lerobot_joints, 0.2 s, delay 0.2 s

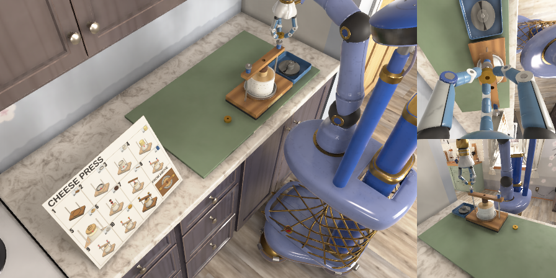R joints -3 5 -19 87 2 89 -156, 437 -97 281, 0 1 -100, -77 64 0, 25, tips 0 -19 145, 19 11 145, -19 10 145. Torso joints 507. Base. Camera -229 1039 1231, 43 -45 -78, -74 -68 -1
{"j1.pos": -3.0, "j2.pos": 5.1, "j3.pos": -19.3, "j4.pos": 86.6, "j5.pos": 2.1, "j6.pos": 88.5, "j7.pos": -156.4, "grip.pos": 18, "thumb_x.pos": 0.0, "thumb_y.pos": -18.6, "thumb_z.pos": 145.4, "index_x.pos": 19.1, "index_y.pos": 10.6, "index_z.pos": 145.2, "middle_x.pos": -18.9, "middle_y.pos": 10.5, "middle_z.pos": 145.1, "t1.pos": 506.8, "forward.pos": 0.0, "left.pos": 0.0, "turn_left.pos": 0.0}

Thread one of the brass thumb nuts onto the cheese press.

{"j1.pos": -2.9, "j2.pos": 5.0, "j3.pos": -19.3, "j4.pos": 88.0, "j5.pos": 2.1, "j6.pos": 87.2, "j7.pos": -157.1, "grip.pos": 8, "thumb_x.pos": 0.0, "thumb_y.pos": -5.0, "thumb_z.pos": 139.1, "index_x.pos": 1.7, "index_y.pos": 1.2, "index_z.pos": 136.5, "middle_x.pos": -1.7, "middle_y.pos": 0.1, "middle_z.pos": 136.1, "t1.pos": 506.8, "forward.pos": 0.0, "left.pos": 0.1, "turn_left.pos": 0.0}
